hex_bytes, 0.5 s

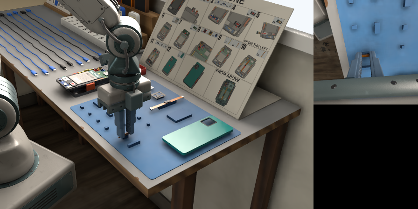R -56 486 710, 0 100 0, 78 0 63, 15. Camera 509, 2 50 86, 100 -3 0

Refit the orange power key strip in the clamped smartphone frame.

8008027D0800800800FFF
